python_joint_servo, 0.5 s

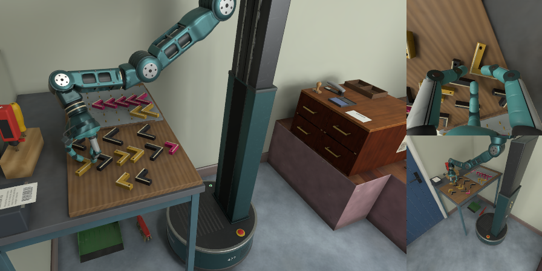R joints -10 50 44 39 -106 77, 586 158 918, 0 0 -100, 50 -87 0, 32, tips 0 -24 152, 21 12 152, -21 12 152. Torso joints 720. Base. Camera 559 945 1487, -37 -75 -55, -91 40 6
arm.servo_j([-0.177, 0.879, 0.768, 0.679, -1.848, 1.348])
arm.gripper.move(0.032)
arm.move_thumb(0.000, -0.024, 0.152)
arm.move_index(0.021, 0.012, 0.152)
arm.move_middle(-0.021, 0.012, 0.152)
torso.move(0.720)
base.move(0.000, 0.000, 0.000)

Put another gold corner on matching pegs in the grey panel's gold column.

arm.servo_j([-0.175, 0.884, 0.732, 0.674, -1.824, 1.326])
arm.gripper.move(0.031)
arm.move_thumb(0.000, -0.023, 0.152)
arm.move_index(0.020, 0.012, 0.152)
arm.move_middle(-0.020, 0.012, 0.152)
